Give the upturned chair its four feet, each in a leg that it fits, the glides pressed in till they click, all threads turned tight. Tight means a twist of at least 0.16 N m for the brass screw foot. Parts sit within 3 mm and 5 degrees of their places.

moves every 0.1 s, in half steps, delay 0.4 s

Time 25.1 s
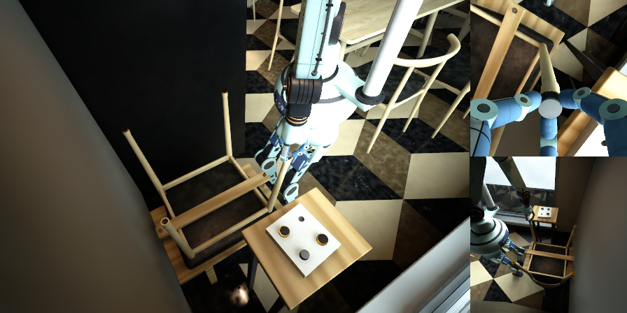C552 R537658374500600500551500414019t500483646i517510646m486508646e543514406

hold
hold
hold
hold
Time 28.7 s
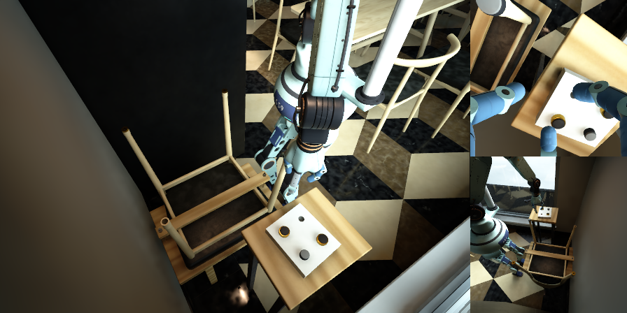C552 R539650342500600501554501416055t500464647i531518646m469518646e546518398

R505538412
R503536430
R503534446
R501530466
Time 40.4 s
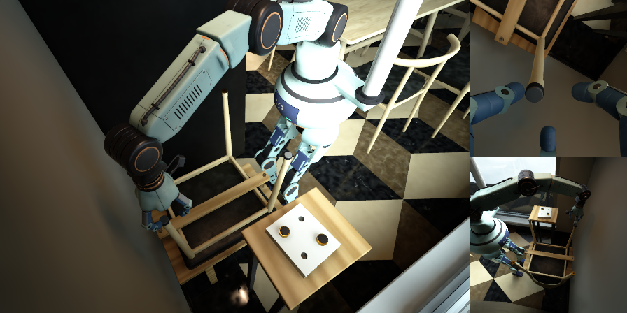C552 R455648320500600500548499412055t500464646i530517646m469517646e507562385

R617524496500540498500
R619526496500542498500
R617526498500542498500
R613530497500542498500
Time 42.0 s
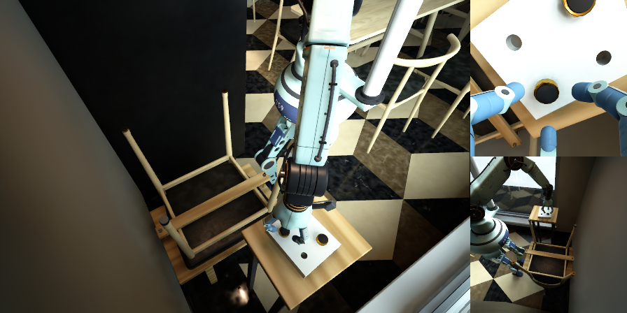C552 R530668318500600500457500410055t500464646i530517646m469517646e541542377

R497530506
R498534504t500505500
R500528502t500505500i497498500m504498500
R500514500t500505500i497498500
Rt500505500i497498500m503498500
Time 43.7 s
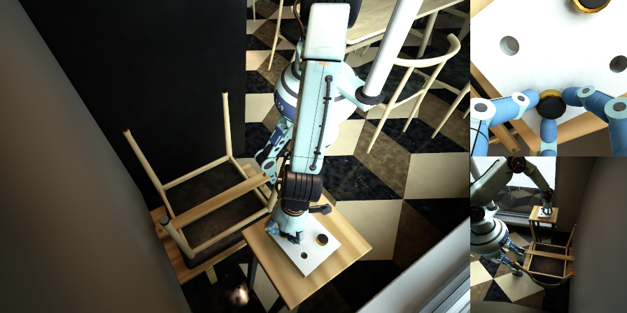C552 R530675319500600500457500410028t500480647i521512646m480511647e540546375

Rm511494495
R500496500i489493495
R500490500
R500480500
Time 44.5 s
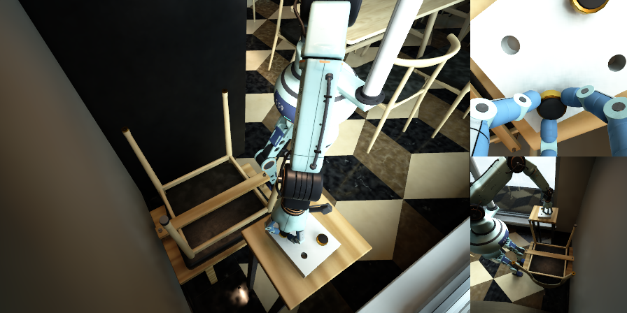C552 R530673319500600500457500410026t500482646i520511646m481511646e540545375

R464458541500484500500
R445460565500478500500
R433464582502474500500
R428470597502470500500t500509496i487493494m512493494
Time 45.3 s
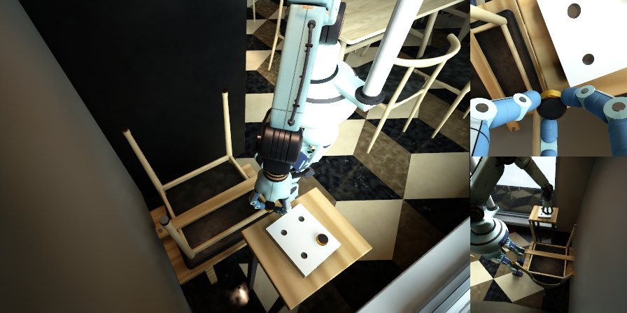C552 R517657334500600499475500403026t500482646i520511646m481511646e536531388

R448482621502460500500
R453482624502458500500
R457482624502460502500
R461484627502460502500
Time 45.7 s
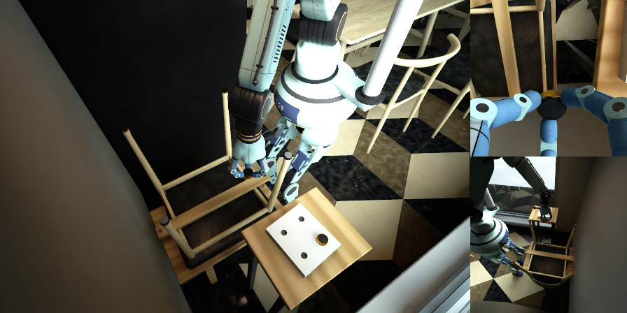C552 R503652358500600499501499400025t500482646i520511646m481511646e530521403

R465488625502460500500
R469488628502460500500
R473488630502460502500
R477490632502460502500
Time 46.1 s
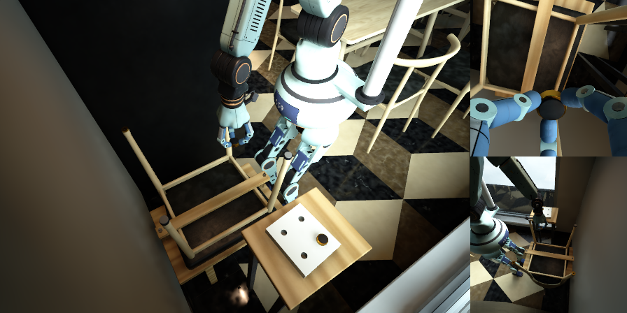C552 R494648385500600499531499405025t500482646i520511646m481511646e528514418

R479494631504464500500
R483496631504466500500
R485496631504468500500
R490498622502470500500
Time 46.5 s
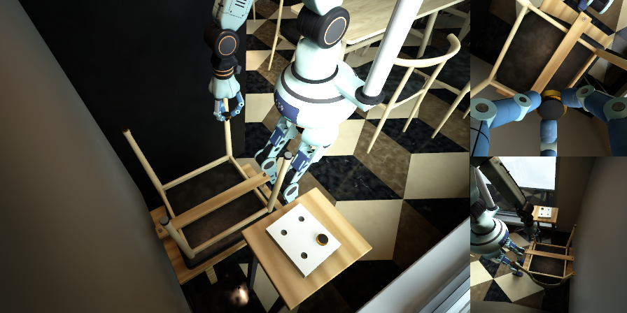C552 R488645413500600499558499418025t500482646i520511646m482511646e529509432

R493502608502474500500
R495506592504480500500
R495508572504486500500
R497512550502492500500
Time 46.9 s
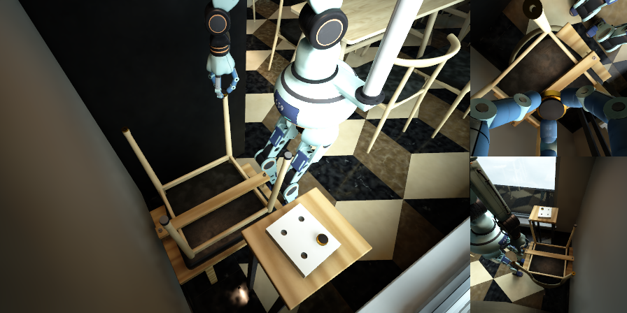C552 R485644440500600499576499435025t500482646i520511646m482511646e529507442

R497514532
R498510516
hold
hold
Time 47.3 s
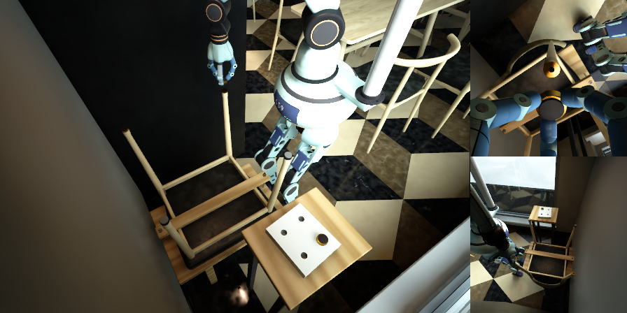C552 R484645458500600499584499446025t500482646i520511646m482511646e527507449

hold
R500502500
R502506500
R502510502
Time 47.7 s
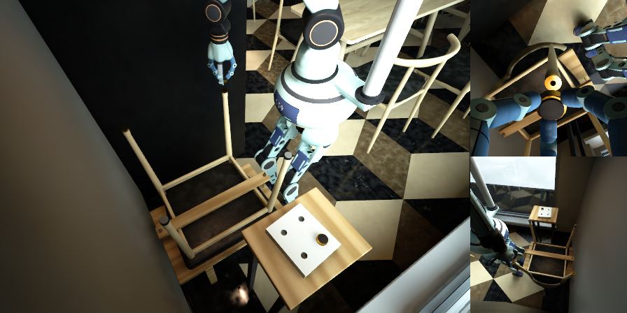C552 R484647461500600500584499446025t500482646i520511646m482511646e524508451

R502510502
R502510500
R504512500
R504512500
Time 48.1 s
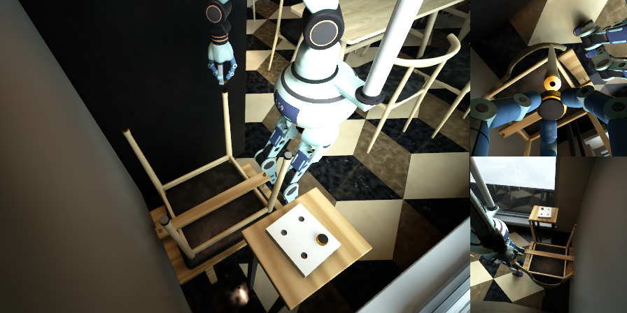C552 R484648461500600500584500446025t500482646i520511646m482511646e524508451

R502510500
R500510500
R500512500
R500510500
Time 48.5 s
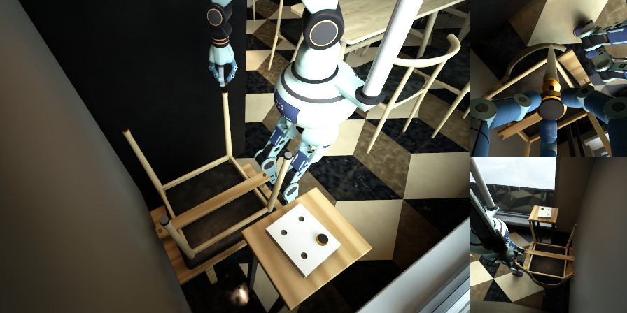C552 R485651461500600500585500447025t500482646i520511646m482511646e522509452

R500510500
R500510500
R500510500
R500512500t500512495m516492492
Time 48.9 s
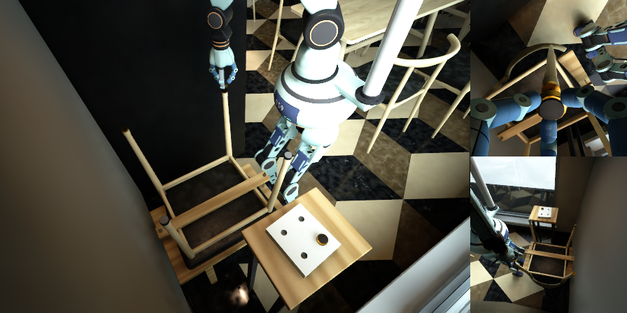C552 R485653461501600500584499446025t500482646i520511646m482511646e519511452

R500512500
R500510500
R502510500
R502512500
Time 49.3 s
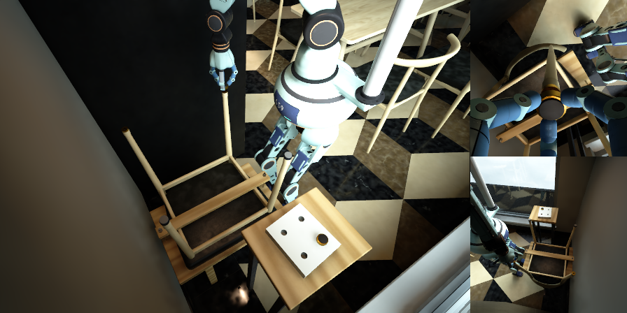C552 R485655461500600500584500446025t500482646i520511646m482511646e517512452

R500512500
R500498500
hold
hold
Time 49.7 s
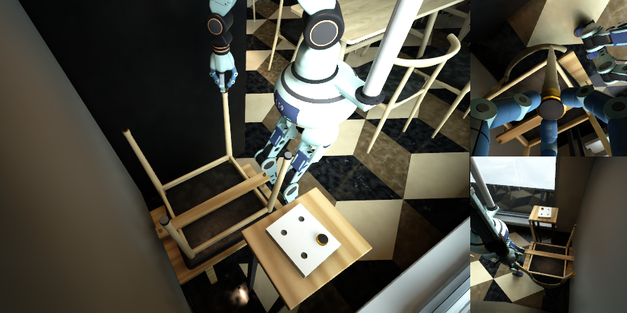C552 R485657461500600500584500447025t500482646i520510645m482511646e515513452

hold
hold
hold
R500500500500542500500t500513494i482491492m517490491
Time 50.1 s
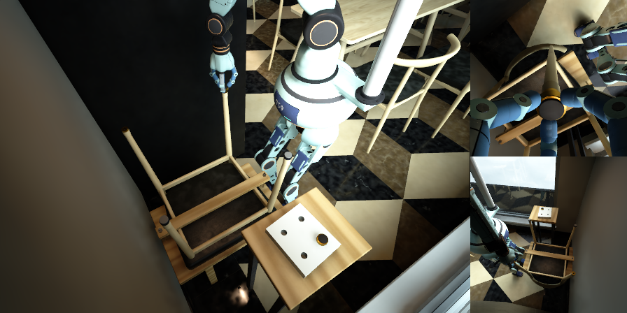C552 R485657461500600500584500446025t500482646i520511645m482511646e515513453

R500500500500586500500
R500500500500604500500i481491491
R500500500500606500500
R500500498500606500500
R498500498498604500500
R498502498498604500500
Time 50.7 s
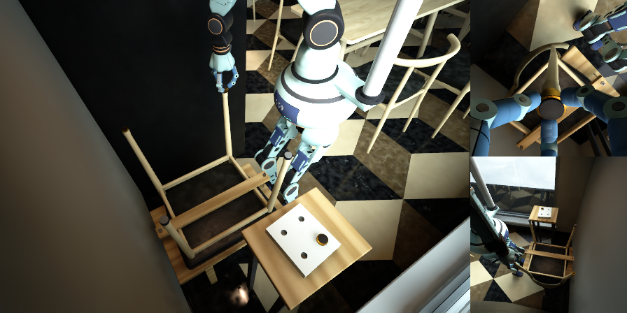C552 R485657462500600500564500423025t500482646i520510646m482511646e515513453

R498502498500606500500
R496500498500606500500i480493491
R496500498500606502500
R496502498500604502500
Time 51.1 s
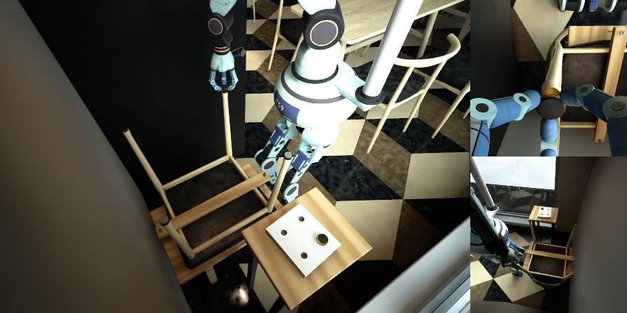C552 R485657462501600500492500400025t500482646i521509646m482510645e515513453

R494502497500604500500
R494500499500604500500
R494500499500606502500
R492502499500606502500
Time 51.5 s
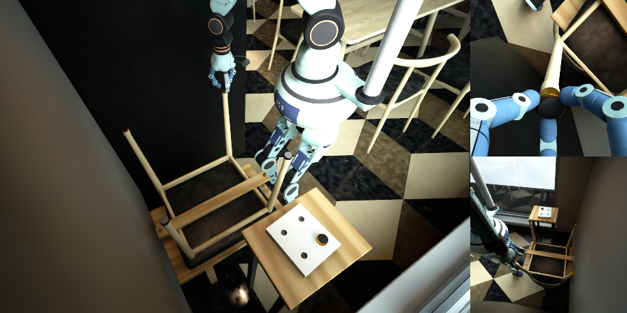C552 R486657462501600500423500436025t500481646i520509646m482510645e515513453

R492502501500604502500
R492500501500606502500
R492500501500606502500t501515493i482494492
R494502501500604502500
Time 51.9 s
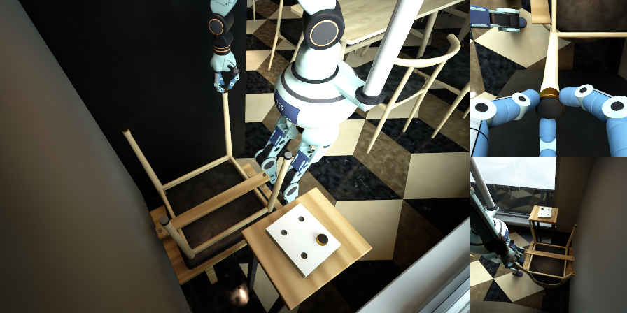C552 R486657461501600500400501509025t500481646i520509645m482509645e515513452

R494502503500604502500
R494500503500604500500
R494502503500604500500
R494502503500604500500
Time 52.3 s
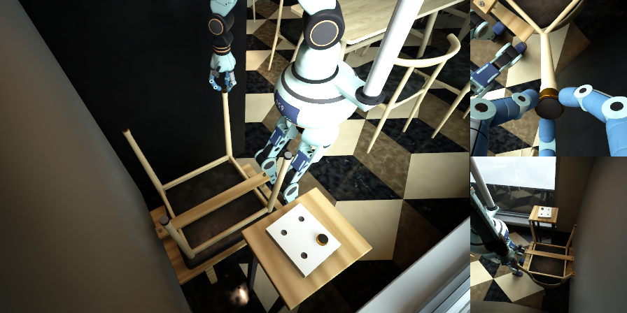C552 R486657461501600500436501577025t500481647i519509645m481509646e515513452

R496500504500606500500
R496502504502606500500
R498502504502606500500
R498500504500606502500t501515493i484492492m519493491
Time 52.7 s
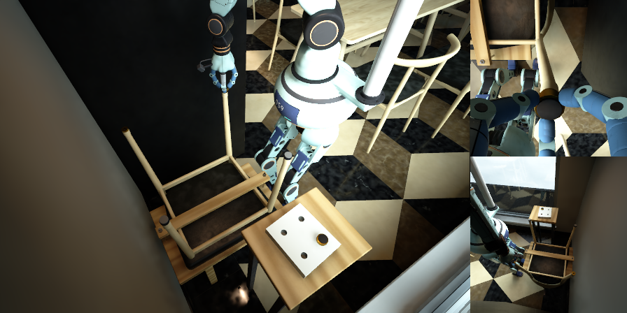C552 R485657461501600499507500600025t500481646i519510645m481509646e515513452

R498502504500606502500
R498502504500606500500
R500500502500598500500
R500502502500562500500
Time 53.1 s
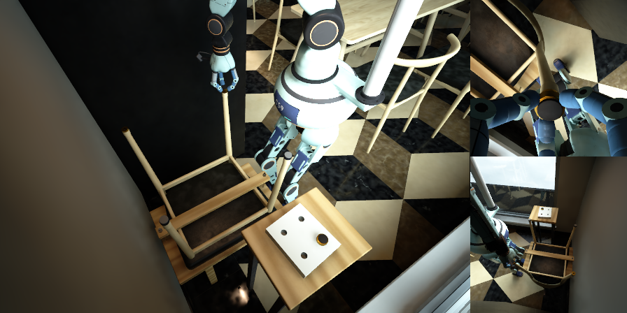C552 R485657461501600500576500565025t500481646i518511645m480509646e515514452

R500502502500522500500
hold
hold
R500502502500496500500t500507497i491495496m510496496
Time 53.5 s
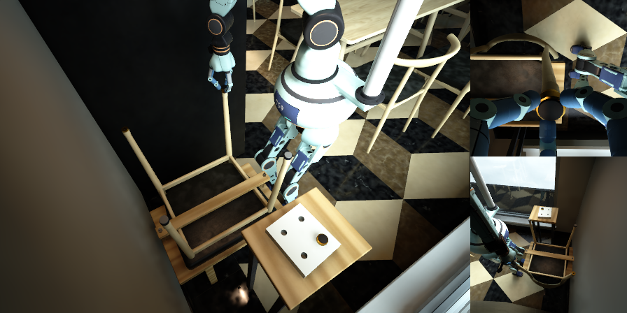C552 R485657461500600500600500494025t500482646i519511646m481510646e515513453

R500502500500484500500t500499500i499500500m501500500
R500502500500446500500t500498500i502501500m498501500
R500502502500408500500t500496500i503501500m497502500
R500502502502390500500i503501500
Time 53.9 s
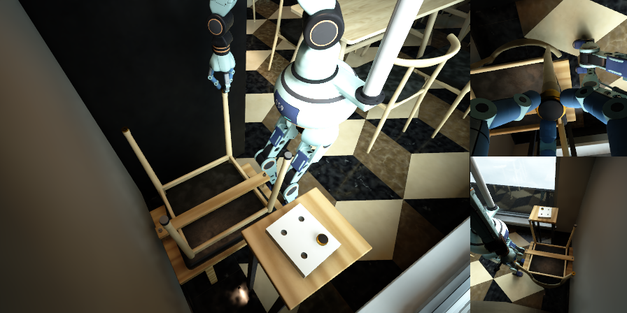C552 R485658461500600500599500484025t500482646i519511646m481510646e515513453

R500500500502388500500i501500500
R500500498500388500500i499500500m500501500
R500500500500388500500t500498500
R500500500500390500500t500497500i500500501m501500500
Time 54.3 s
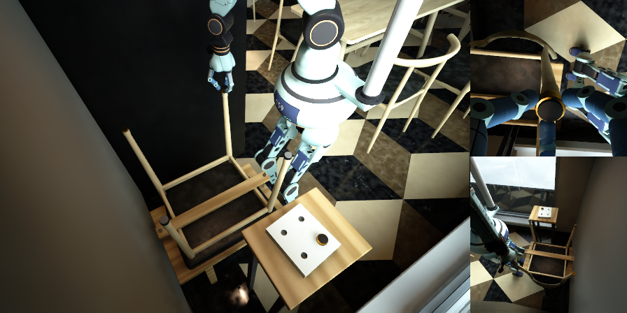C552 R485658461500600500598500520031t500479646i521512646m478511646e514514453

R500500500500388500500
R500500500500388500500t500498500i501501500m500501500
R502500500500388500500
R502500500500388500500
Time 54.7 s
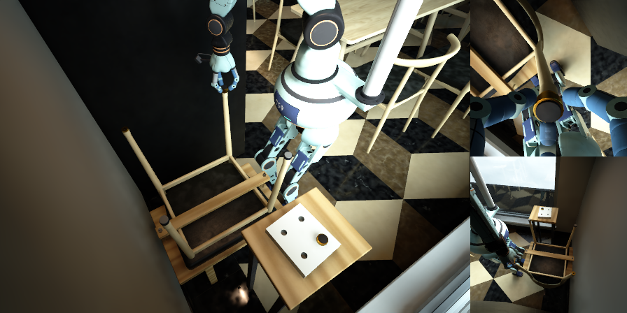C552 R485658461500600500551500586033t500477646i521512646m477512646e514514452

R500500500500388500500i501500500
R500502500500390500500
R500502500500388500500
R500500500500386500500
